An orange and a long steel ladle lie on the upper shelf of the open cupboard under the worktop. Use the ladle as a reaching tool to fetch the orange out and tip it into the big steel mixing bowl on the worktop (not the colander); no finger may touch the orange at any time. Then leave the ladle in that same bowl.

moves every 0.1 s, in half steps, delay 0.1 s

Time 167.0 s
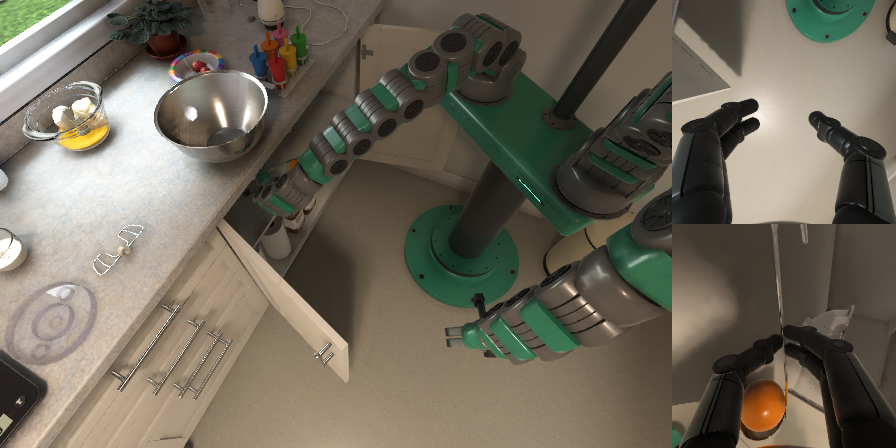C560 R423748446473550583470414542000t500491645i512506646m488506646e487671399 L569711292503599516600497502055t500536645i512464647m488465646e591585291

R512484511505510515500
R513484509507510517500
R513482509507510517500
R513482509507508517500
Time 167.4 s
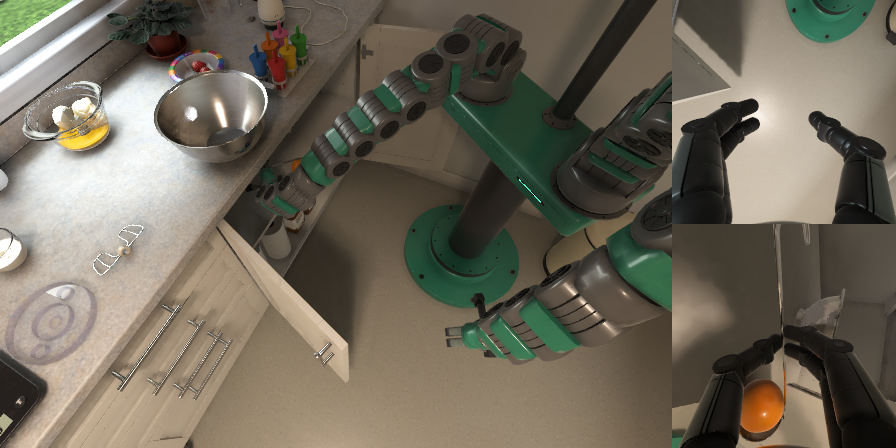C560 R425745448474544586482410540000t500491645i512506646m488506646e489671397 L569711292503599516600497502055t500536645i512464647m488465646e591585291

R510480509507508517500
R510480506507508517500
R509478505506508514500
R510476506506508514500i500484492m500484492e500494497
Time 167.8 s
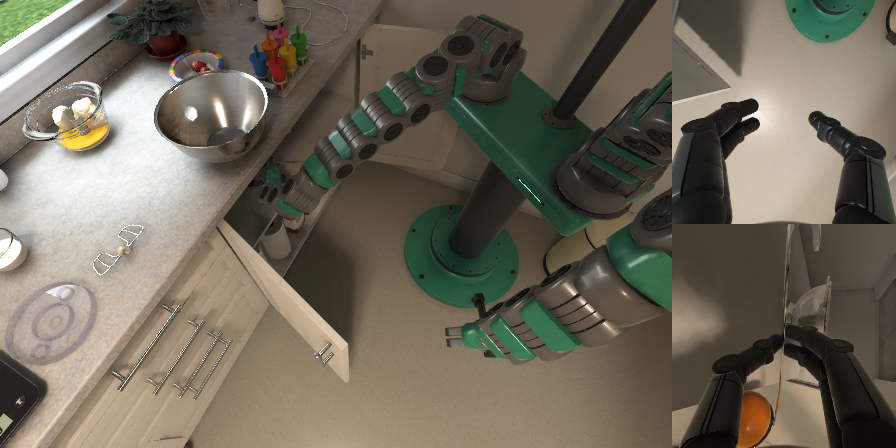C560 R428741450474537589495407537000t500491645i512508646m488504645e491671395 L569711292503599516600497502055t500536645i512464647m488465646e591585291

R510474506508506515500i500482491m500487493e500492497
R509474505508506515500
R511476502506506514500
R514480499506504514500
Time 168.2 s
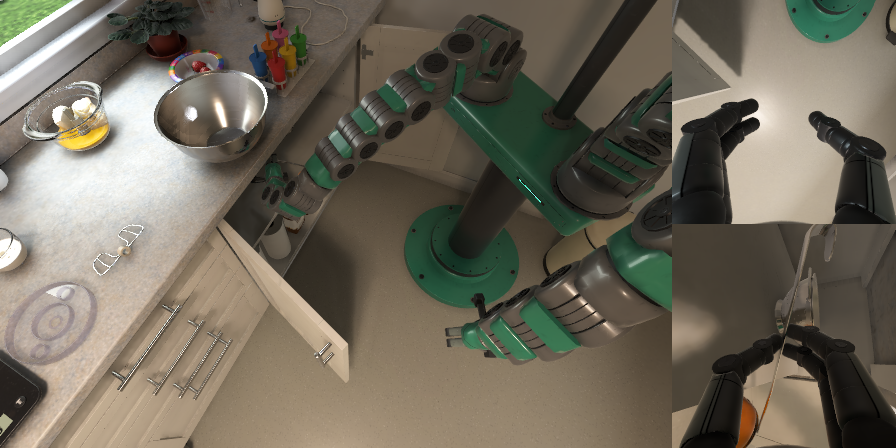C560 R430736451475530592507406533000t500491645i512509647m488503645e492670394 L569711292503599516600497502055t500536645i512464647m488465646e591585291

R515480495506504514500
R517480493505504515500
R517480493505504515500
R518480495504504514500
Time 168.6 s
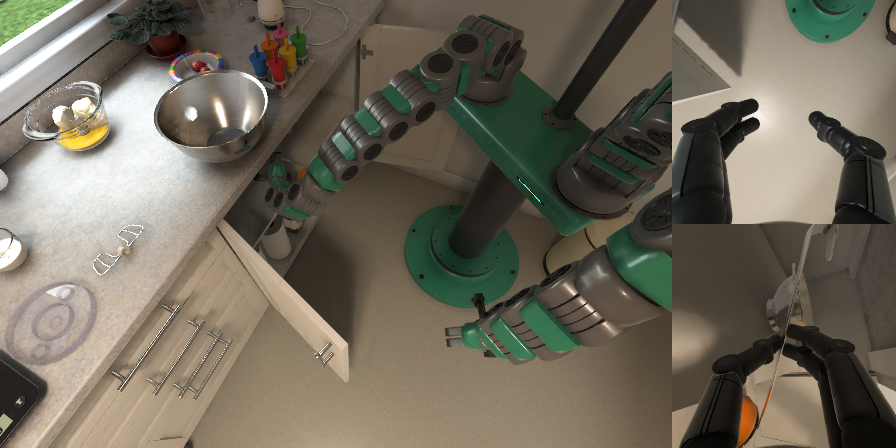C560 R434732450475525593518406530000t500491645i512509647m488503645e494669392 L569711292503599516600497502055t500536645i512464647m488465646e591585291

R519482493504504514500i500480490m500488494
R521484495504506514500
R521486495506506514500
R520486496505508512500
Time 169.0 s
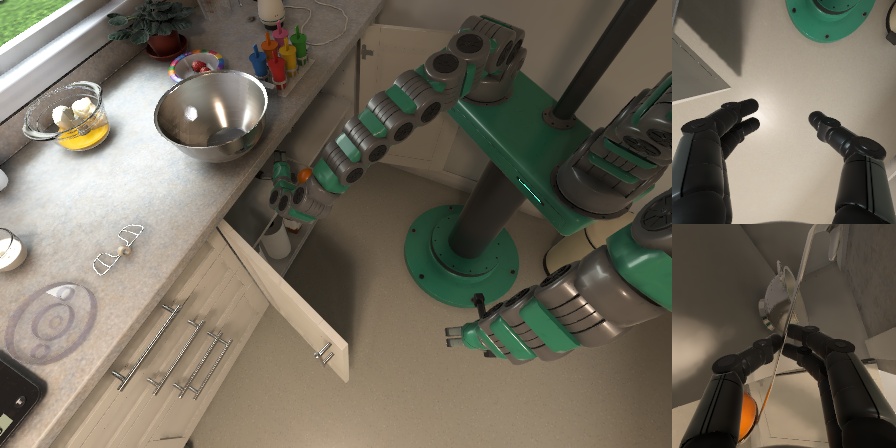C560 R438728448475520595529408527000t500491645i512509647m488503645e497667389 L569711292503599516600497502055t500536645i512464647m488465646e591585291

R521486495504506514500
R521486495504506514500
R514490496
hold
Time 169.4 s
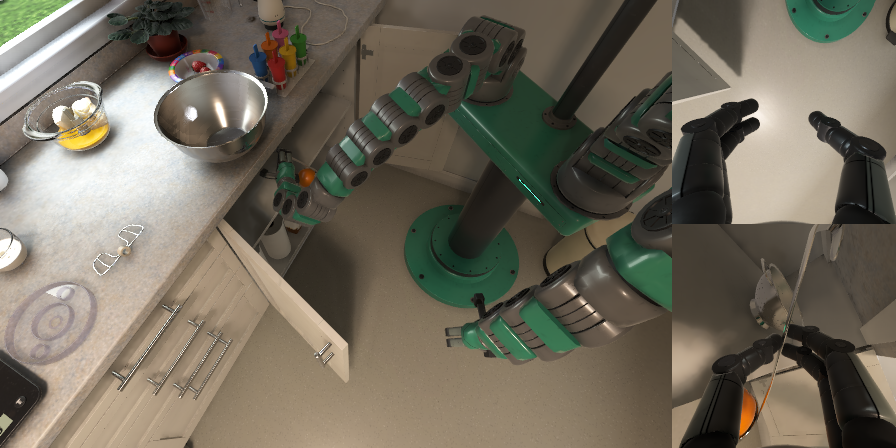C560 R442725448478515596540411523000t500490646i512509647m488503645e499668386 L569711292503599516600497502055t500536645i512464647m488465646e591585291

hold
hold
R508498494501500501500
R518498489503498503500
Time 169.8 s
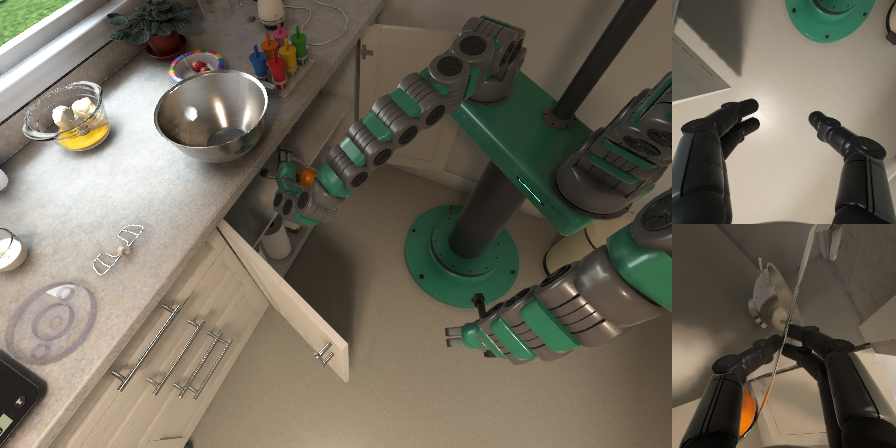C560 R442725448478515596540411523000t500490646i512509647m488503645e499668386 L569711292503599516600497502055t500536645i512464647m488465646e591585291

R531496480503496505500
R544492475505492510500m500489495
R555488466505488512500
R561486461504486514500
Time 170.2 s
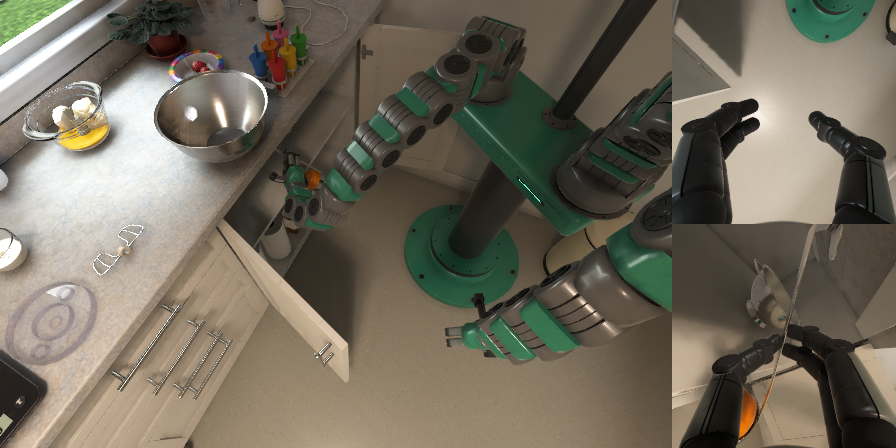C560 R449724443472510595545413523000t500491646i512509647m488503645e504666382 L569711292503599516600497502055t500536645i512464647m488465646e591585291

R564484461504486514500
R566484462504484514500
R564480464501482514500
R563476465499482513500
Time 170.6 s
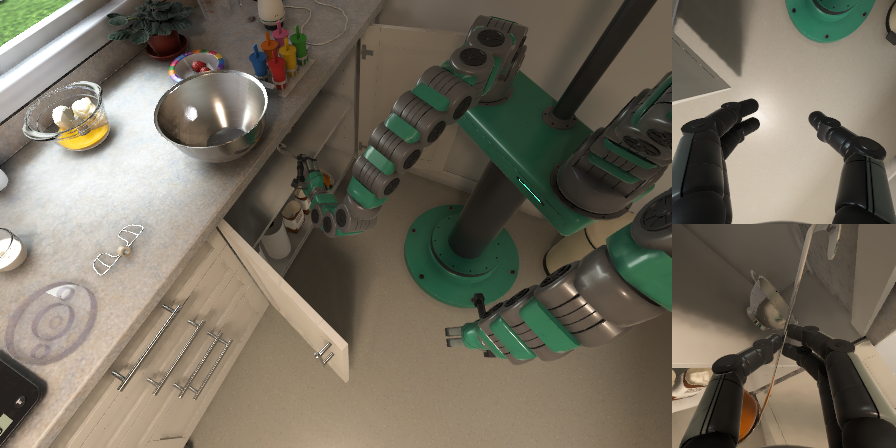C560 R462721435459505591550418527000t500491646i512509647m488503646e516662374 L569711292503599516600497502055t500536645i512464647m488465646e591585291

R562472464499482510500
R560468462498480509500
R557458463498478509500
R556450461498478509500
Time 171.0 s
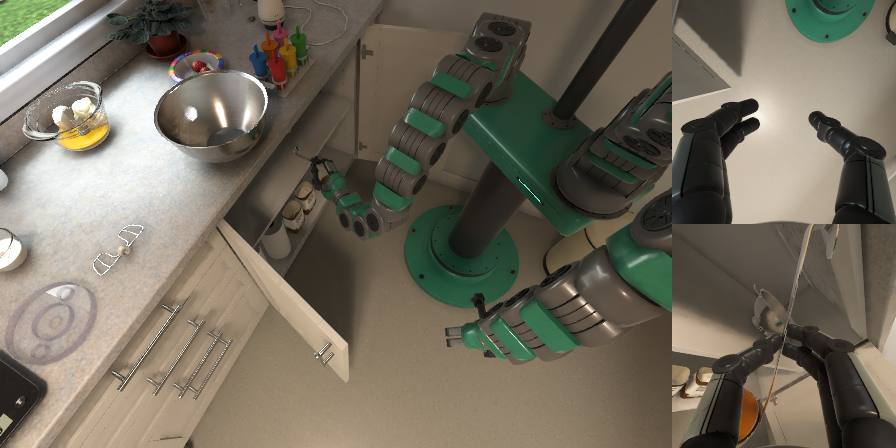C560 R474715428445503584552423536000t500491646i512509647m488503646e529654369 L569711292503599516600497502055t500536645i512464647m488465646e591585291

R552438463496478507500
R546422460495476506500
R536406462495478506500
R526396462496480504500
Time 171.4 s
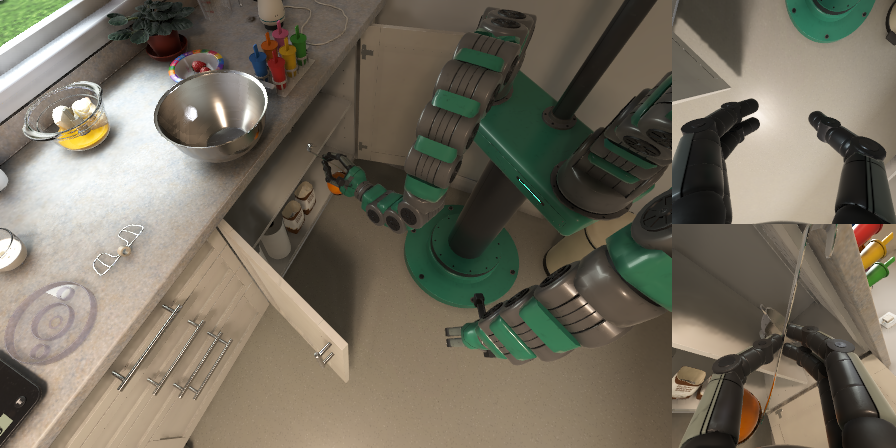C560 R484702420431502572548427548000t500491646i512509647m488503646e543641365 L569711292503599516600497502055t500536645i512464647m488465646e591585291

R518390465499484504500
R509388468499488504500
R504388471497490503500
R497390473497490503500
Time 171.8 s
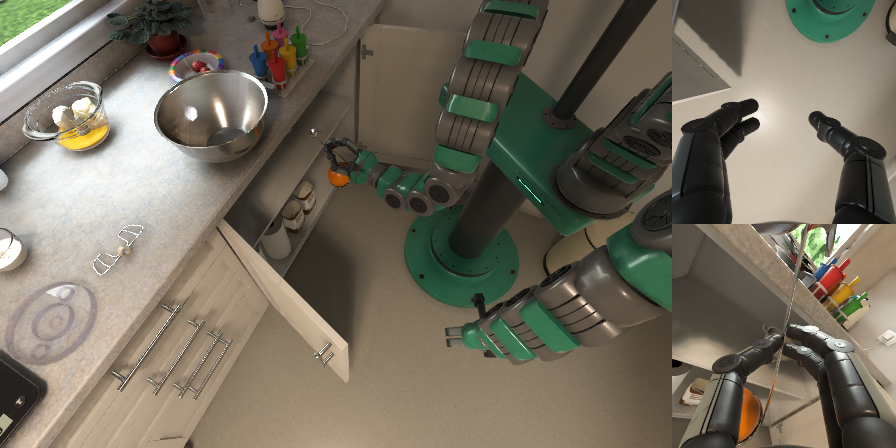C560 R487679413422502563543429556000t500491646i512509647m488503646e553619366 L569711292503599516600497502055t500536645i512464647m488465646e591585291

R494390476499492504500
R493388478499494504500
R490388478500494503500
R487388478500494503500e528410535
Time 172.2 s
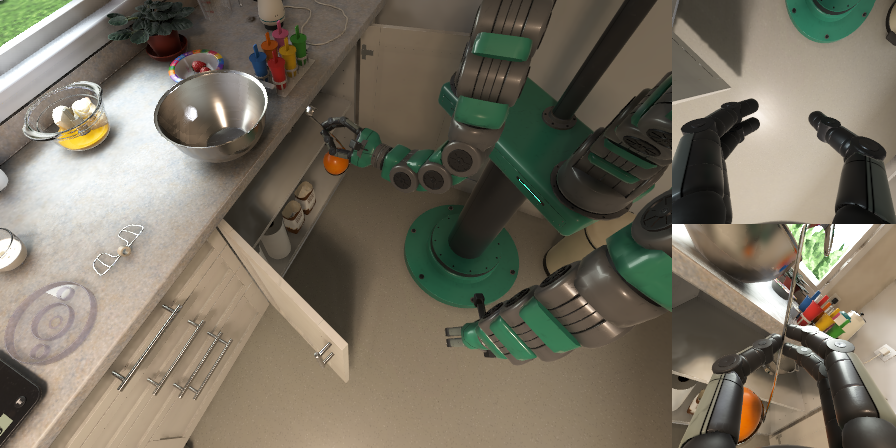C560 R486657408418502558541431560000t500491646i512508646m488503646e559597373 L569711292503599516600497502055t500536645i512464647m488465646e591585291

R487390478500494503500
R488390481
R488390481501496501500
R485390481501496501500
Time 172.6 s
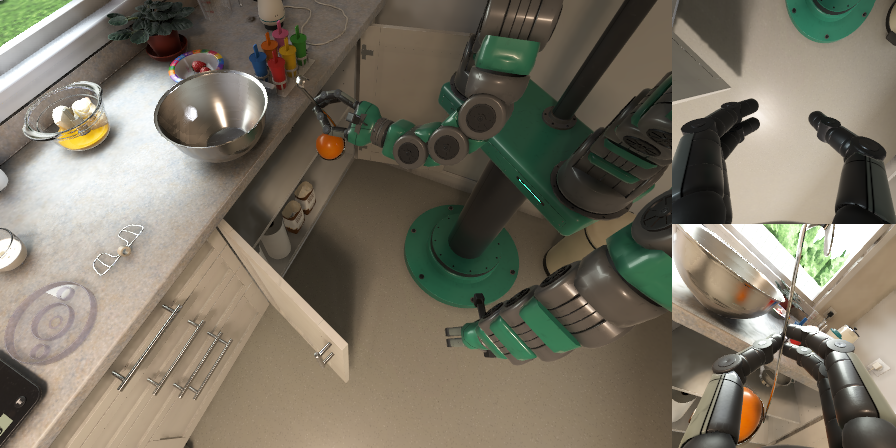C560 R483631403416502555539432562000t500491646i512508646m488503646e565574384 L569711292503599516600497502055t500536645i512464647m488465646e591585291

R482392481
R481390483499498501500
R478394483e516442533
R475392483
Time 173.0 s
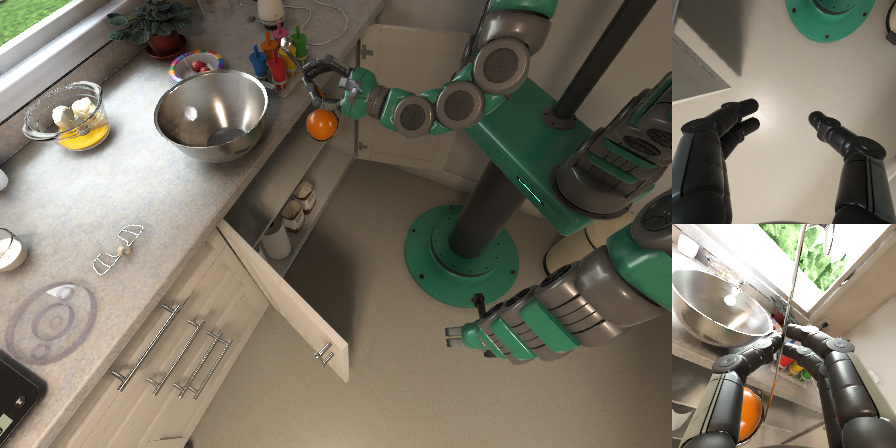C560 R479609399416503553538433563000t500491646i512508646m488503646e567560392 L569711292503599516600497502055t500536645i512464647m488465646e591585291

R468392482501498501500
R461396487
R450402487501500501500
R437410489
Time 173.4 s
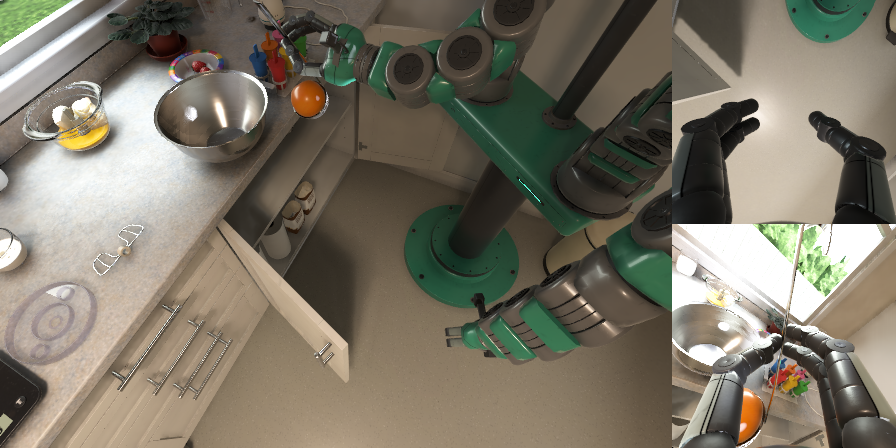C560 R473590396415503553538433563000t500491646i512508646m488504646e567553397 L569711292503599516600497502055t500536645i512464647m488465646e591585291

R420426493503502503500
R406442497503502503500
R397466502503502500500
R390484506503502500500
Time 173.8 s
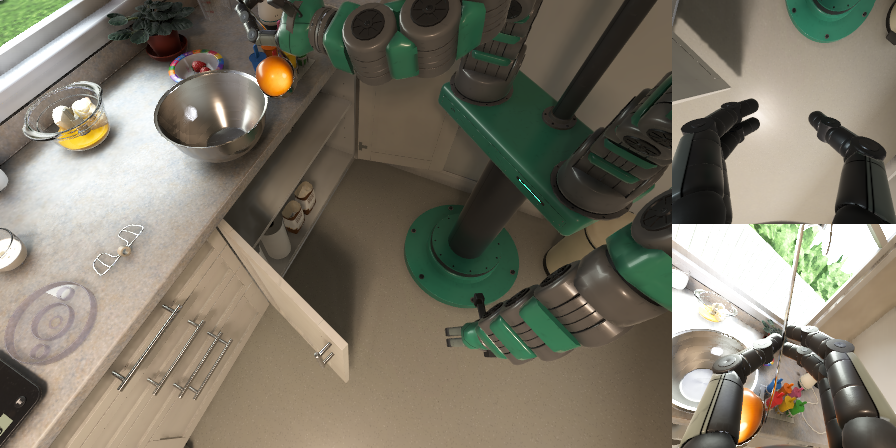C560 R456576395417502556540432562000t500491646i512508646m488503646e558550397 L569711292503599516600497502055t500536645i512464647m488465646e591585291

R387502509504502501500
R387518512504502501500
R397522513
R410526511503500500500
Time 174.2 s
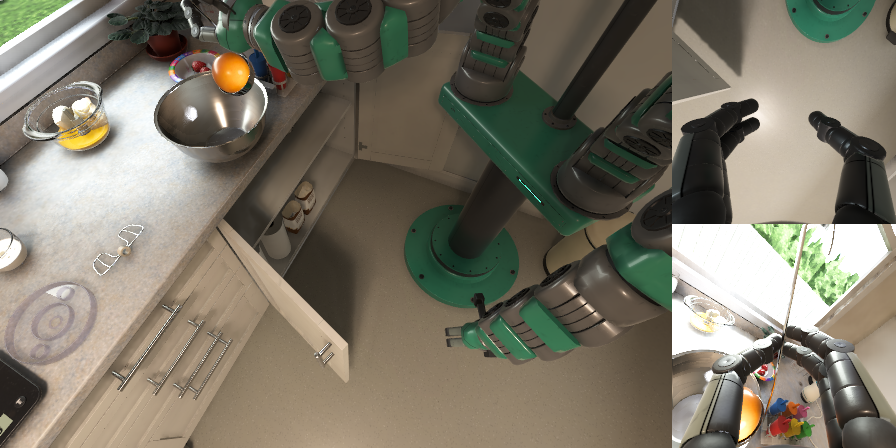C560 R433576398419502559542431559000t500491646i512508646m488503646e540557394 L569711292503599516600497502055t500536645i512464647m488465646e591585291

R435520509
R459516504
R482506502501498501500
hold
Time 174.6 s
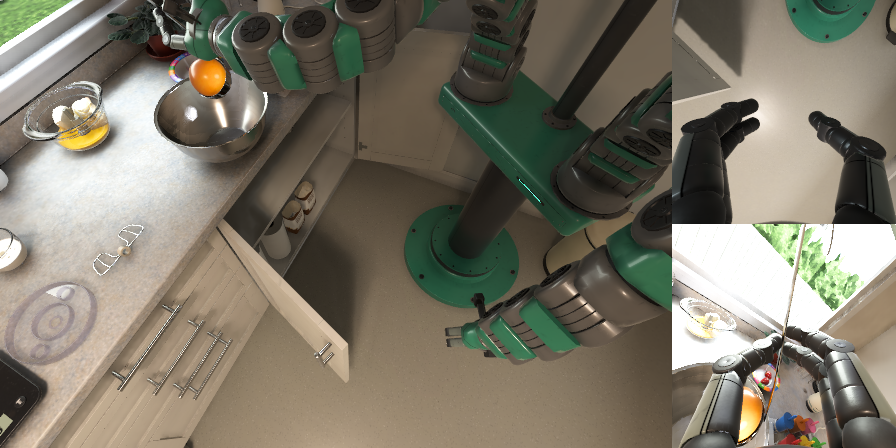C560 R421579399419502559542431559000t500491646i512508646m488504646e529564393 L569711292503599516600497502055t500536645i512464647m488465646e591585291

hold
hold
R500510503501498499500
R502522504t500521488i500480489m500489494
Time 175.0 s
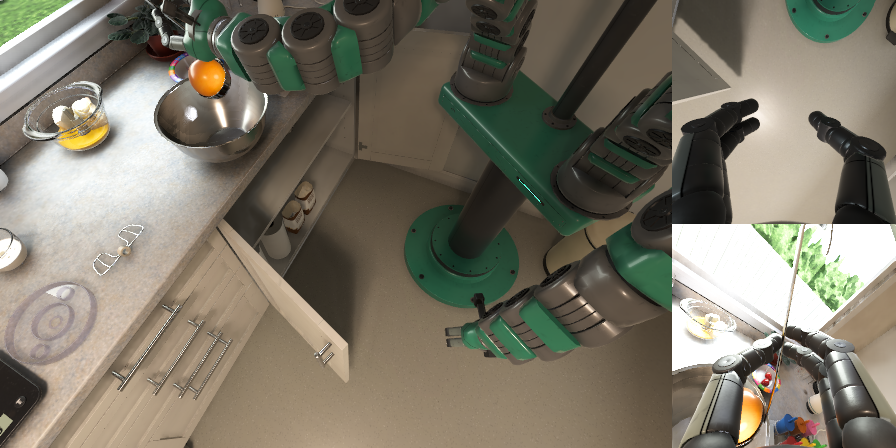C560 R421580399419501559542431559000t500491646i512508646m488503646e528564393 L569711292503599516600497502055t500536645i512464647m488465646e591585291

R498538506503498497500
R492552506505498497500
R488564508507498495500
R488570505508498491500
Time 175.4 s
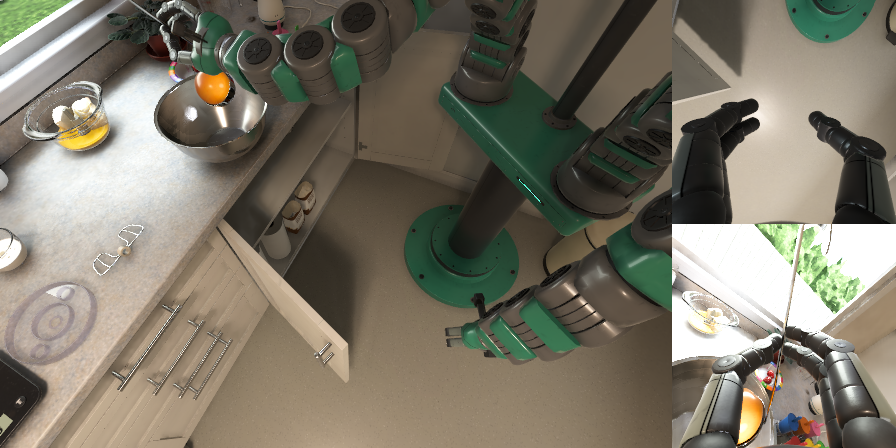C560 R420589401418501558540429558000t500490645i512508646m488503646e527566394 L569711292503599516600497502055t500536645i512464647m488465646e591585291

R486572504509498490500
R486572501511498488500
R487570497515498486500
R488564492517496483500
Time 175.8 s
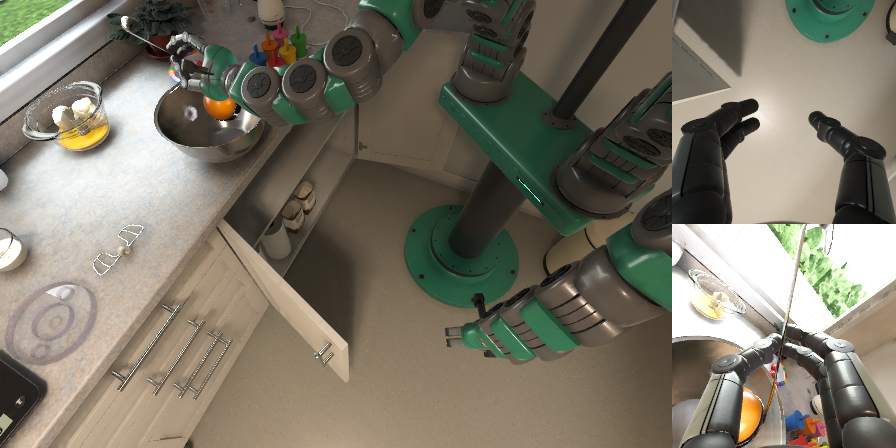C560 R417604401418503557534422553000t500490645i512508646m488503645e523573393 L569711292503599516600497502055t500536645i512464647m488465646e591585291

R488554489519496482500
R491542489517496483500
R492534488519498485500
R492528488519498485500m500490495
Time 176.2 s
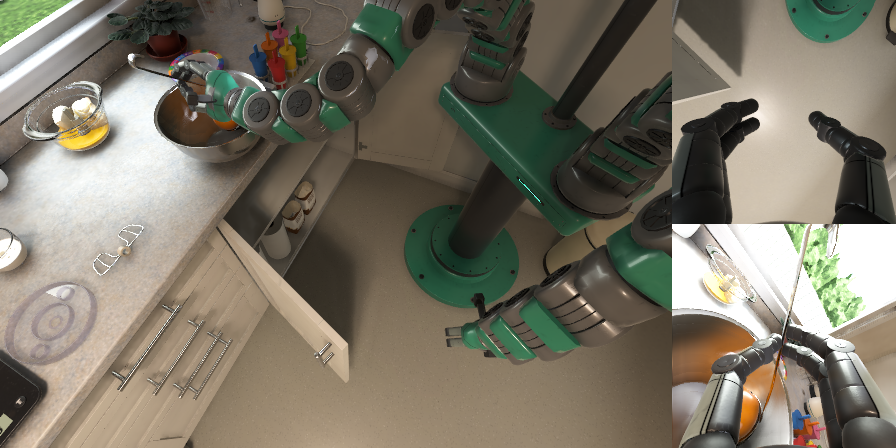C560 R415615399417505555523413543000t500490645i512509646m488503645e520580391 L569711292503599516600497502055t500536645i512464647m488465646e591585291

R492524488520498483500
R492522491520498483500
R492518491520498483500
R492514491519498485500
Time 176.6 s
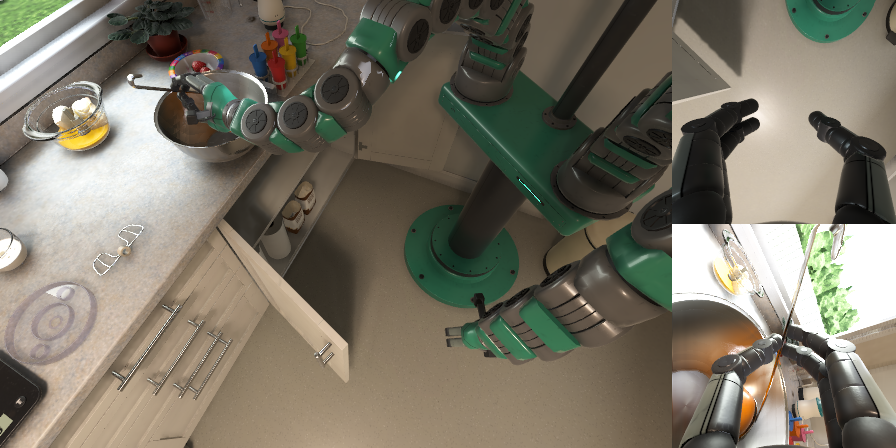C560 R413619397417507555513406531000t500490645i512509646m488503645e519584388 L569711292503599516600497502055t500536645i512464647m488465646e591585291

R494510492519498485500
R494508492519498485500m500492496
R494506492518500486500
R492504491518500486500
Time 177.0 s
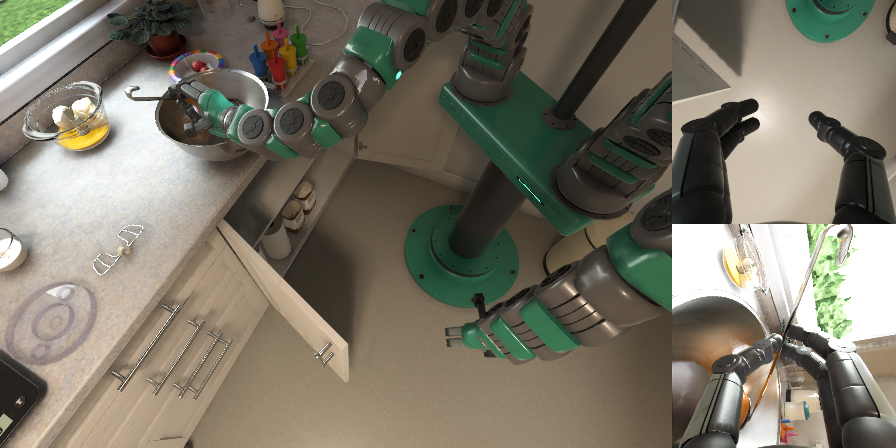C560 R412622395417508555503402519000t500490645i512510647m488502645e517586387 L569711292503599516600497502055t500536645i512464647m488465646e591585291

R494502489518500486500
R494502489518498486500
R494504489518498486500
R494502492519500488500i500477488m500493497
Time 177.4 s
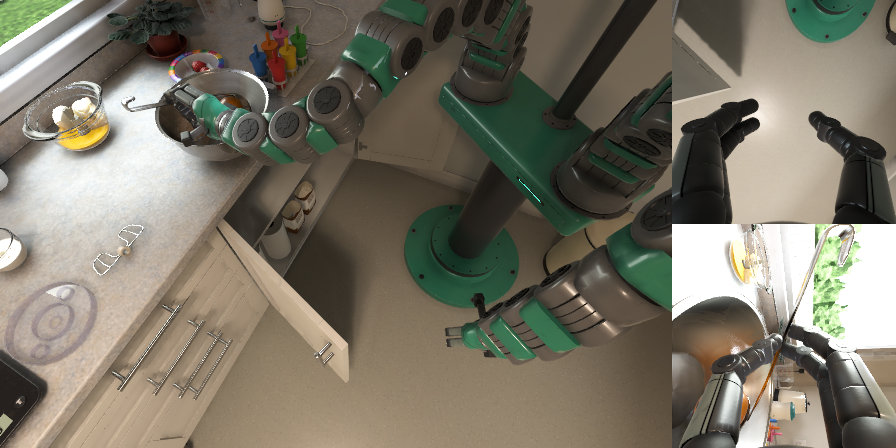C560 R410622393418510556494401509000t500490645i512510647m488502645e516589384 L569711292503599516600497502055t500536645i512464647m488465646e591585291

R494500492519500488500
R494498492519500488500
R495498490516498488500
R495500490515498489500
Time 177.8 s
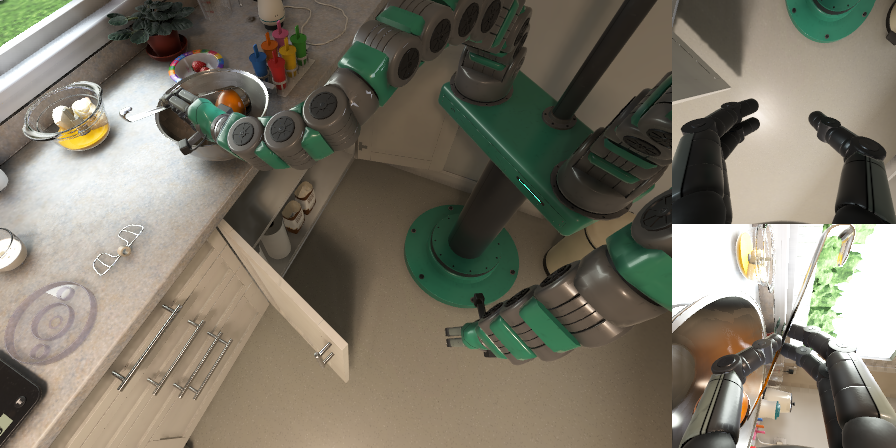C560 R409623391419510557485401495000t500490645i512510647m488502645e515592382 L569711292503599516600497502055t500536645i512464647m488465646e591585291

R497500495514500491500
R497500497511500494500
hold
R500500500
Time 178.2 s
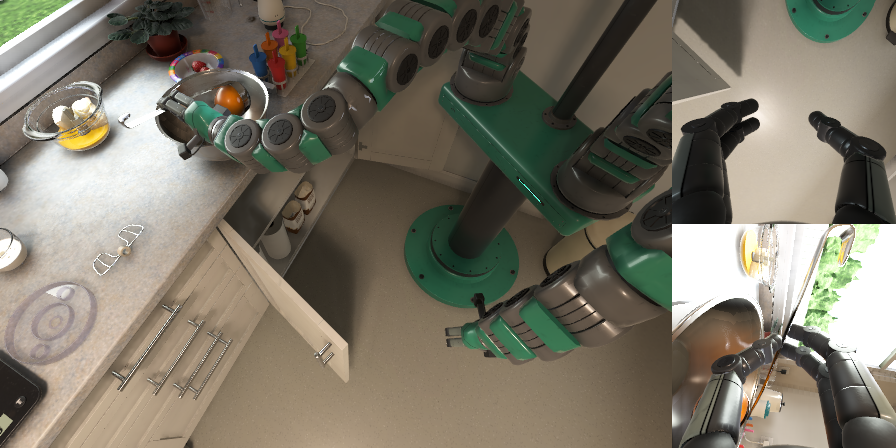C560 R408623390419510558481402490000t500490646i512510647m488502645e515593381 L569711292503599516600497502055t500536645i512464647m488465646e591585291

hold
hold
R501498499503500497500
R500498497505500494500
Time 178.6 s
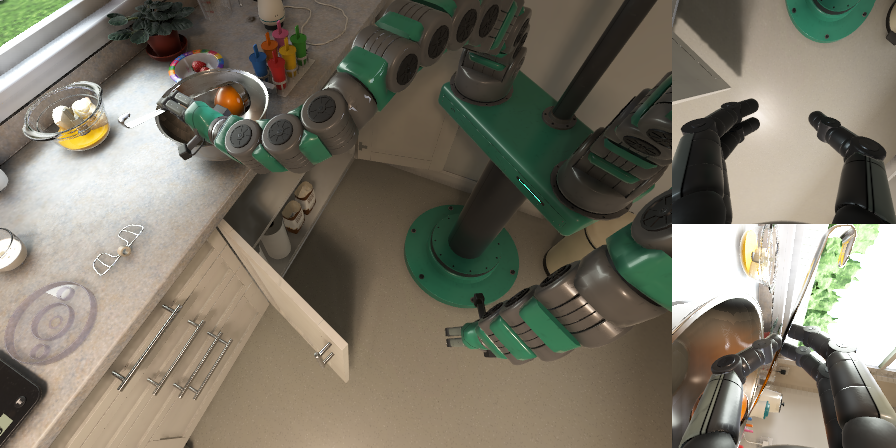C560 R408623390419510557481402490000t500490646i512510647m488502645e515593381 L569711292503599516600497502055t500536645i512464647m488465646e591585291

R500498497508500491500
R500498497511500491500
R500496494512500489500
R498498496512500489500
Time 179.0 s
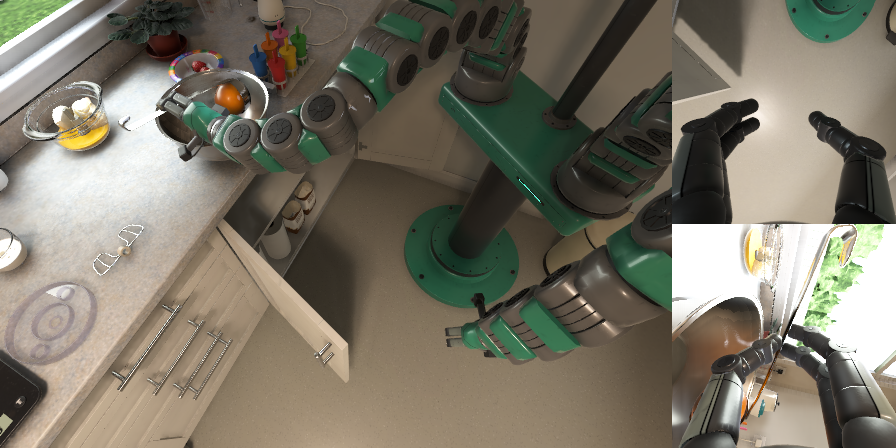C560 R408623389419511558476404485000t500490646i512510647m488502645e515593381 L569711292503599516600497502055t500536645i512464647m488465646e591585291

R498498496512500489500m500494497
R498500496512500489500
R498500496514500491500
R498502496514500491500
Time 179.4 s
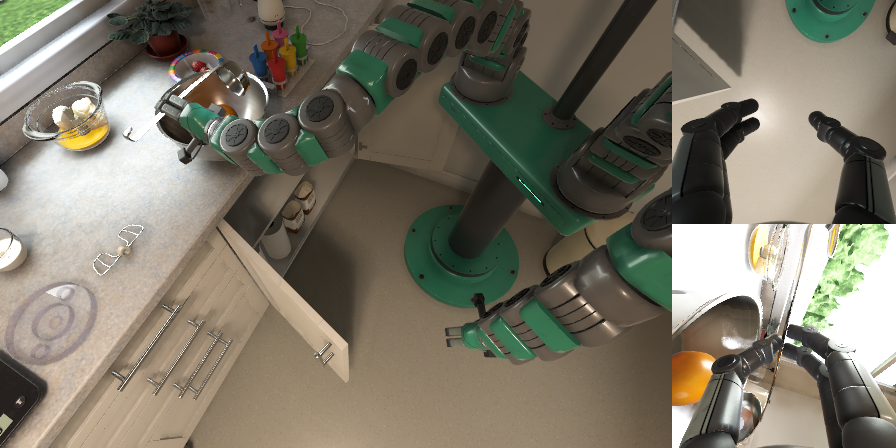C560 R408622388420512559470407478000t500491645i512508646m488504646e515594379 L569711292503599516600497502055t500536645i512464647m488465646e591585291

R498500496514500491500m500490495
R498500496512500489500
R497500497511500491500
R497498497509500492500
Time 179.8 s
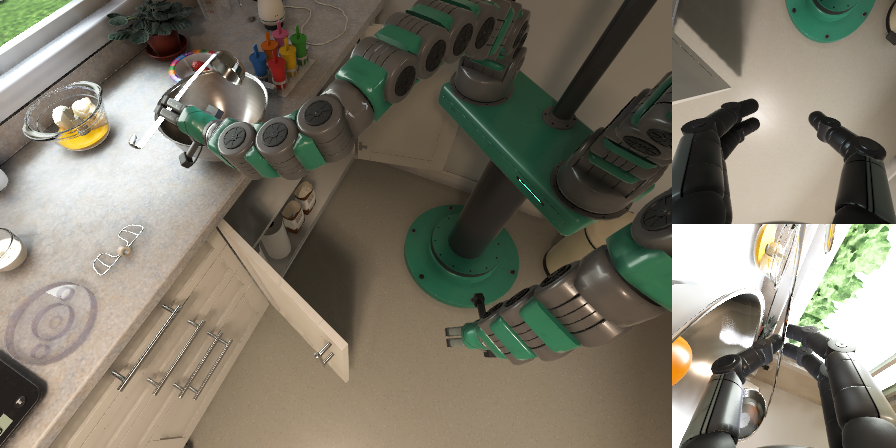C560 R407623388421513560463412470000t500491645i512508646m488504646e514596378 L569711292503599516600497502055t500536645i512464647m488465646e591585291

R497498497510500495500
R499500499507498495500
hold
R500500500
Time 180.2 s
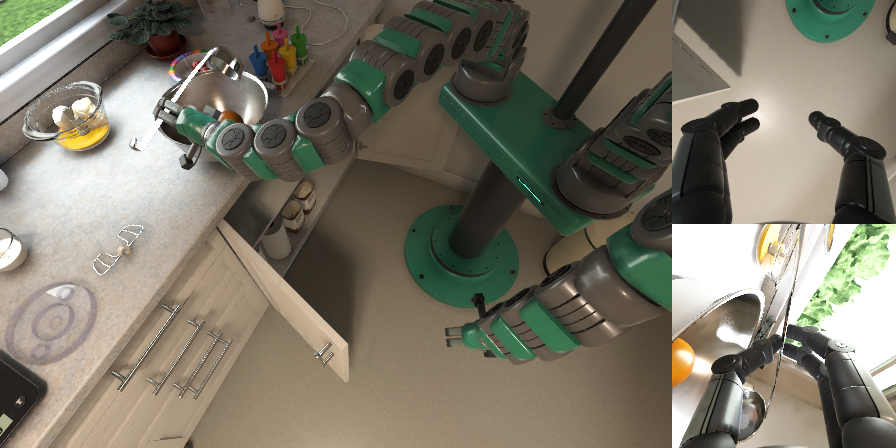C560 R407623387421512560461415466000t500491645i512508646m488504646e514597377 L569711292503599516600497502055t500536645i512464647m488465646e591585291

hold
hold
hold
R500494500496502504500
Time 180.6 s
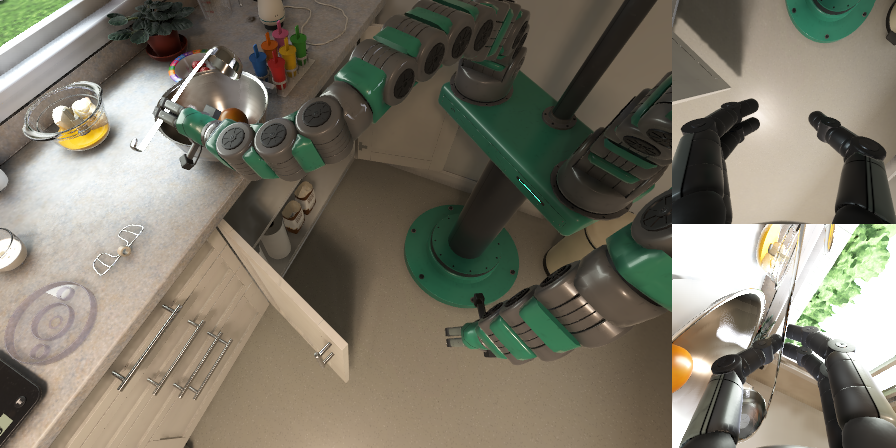C560 R407623387421512560461415466000t500491645i512508646m488504646e514597377 L569711292503599516600497502055t500536645i512464647m488465646e591585291

R501486499492502509500
R503474497487502515500
R503466497481500518500
R504460498476500521500
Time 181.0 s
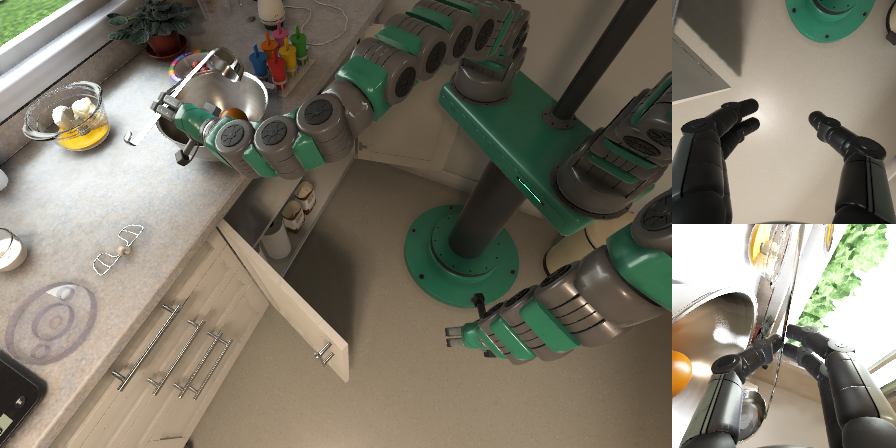C560 R407619387421511560467409473000t500491645i512508646m488504646e514596377 L569711292503599516600497502055t500536645i512464647m488465646e591585291

R507456501473502524500
R509454502472502526500
R510456506472502526500
R512460508472504526500
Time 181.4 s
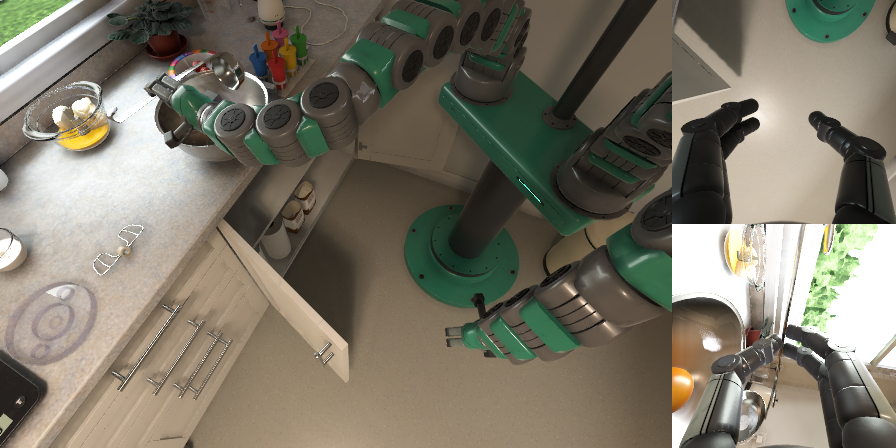C560 R409610387420509559484402492000t500491645i512508646m488504646e516590379 L569711292503599516600497502055t500536645i512464647m488465646e591585291

R516462509473504527500
R518462510473504527500
R519464514472504526500
R521466516472504526500
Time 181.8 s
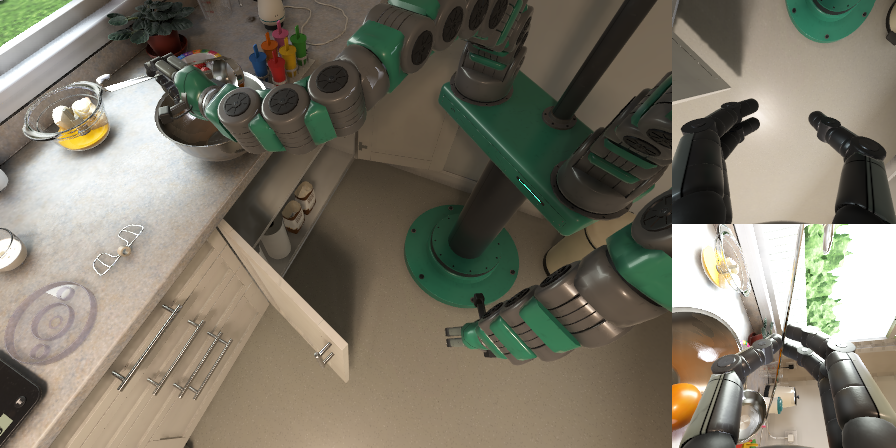C560 R412602389420505559503401513000t500491645i512508646m488504646e519584381 L569711292503599516600497502055t500536645i512464647m488465646e591585291

R522468517470504527500
R524472518469504526500
R527474521469504526500
R528478522468506527500
